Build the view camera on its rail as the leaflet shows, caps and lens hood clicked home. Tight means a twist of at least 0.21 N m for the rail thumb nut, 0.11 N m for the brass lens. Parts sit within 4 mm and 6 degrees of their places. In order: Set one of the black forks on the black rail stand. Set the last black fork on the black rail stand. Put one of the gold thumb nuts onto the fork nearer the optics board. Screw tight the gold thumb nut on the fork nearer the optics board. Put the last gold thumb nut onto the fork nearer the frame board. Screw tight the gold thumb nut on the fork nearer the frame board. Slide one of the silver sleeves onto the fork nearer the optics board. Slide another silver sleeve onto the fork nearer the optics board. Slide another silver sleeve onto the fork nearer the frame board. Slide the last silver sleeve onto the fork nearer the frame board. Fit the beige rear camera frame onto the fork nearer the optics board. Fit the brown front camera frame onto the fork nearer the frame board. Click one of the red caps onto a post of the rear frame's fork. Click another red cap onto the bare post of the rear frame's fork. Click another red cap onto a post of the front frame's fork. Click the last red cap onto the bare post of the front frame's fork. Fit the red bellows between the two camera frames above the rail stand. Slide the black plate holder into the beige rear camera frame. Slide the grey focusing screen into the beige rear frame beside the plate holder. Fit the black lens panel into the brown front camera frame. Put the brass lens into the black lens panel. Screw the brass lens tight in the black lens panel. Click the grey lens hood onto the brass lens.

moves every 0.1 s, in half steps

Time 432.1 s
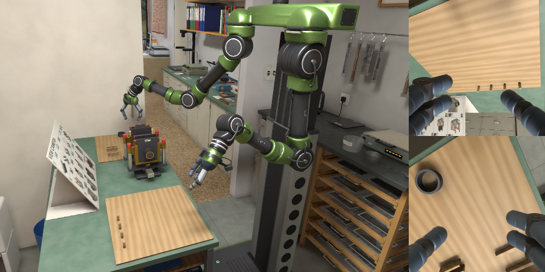C522 R395648676501600500600499494061t500460645i512538646m488538647e488601635 L497631470452587509497509400049t500534646i512467647m488467647e597622510

R503614497499520497500 L591462377473456455500
R504584495500514500500 L584466387480464459500
R503550497 L572472406487474469500
R503524497 L554480431491482479500
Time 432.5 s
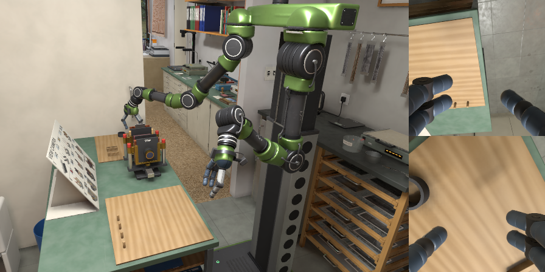C522 R395662676502600500599498487061t500460645i512538646m488538647e489601634 L509626453470595492516497401049t500534646i512467647m488467647e587623506

L534488458496490488500
L517494479
R503498499500500500500
R503498499
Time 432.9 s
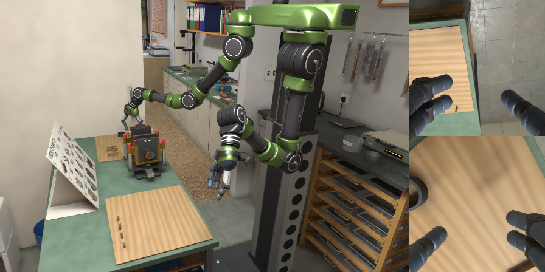C522 R395663676502600500599498486061t500460645i512538646m488538647e489602634 L514625448475596489520495402049t500534646i512467647m488467647e584623505

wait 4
R503496497
hold
hold
hold
B501499500
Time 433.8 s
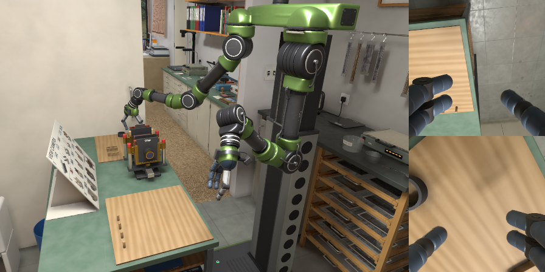C522 R395663676502600500599498486061t500460645i512538646m488538647e489602634 L514625448476596489520494402049t500534646i512467647m488467647e584623505

B506492500
B515480500
B524469500
B528463500
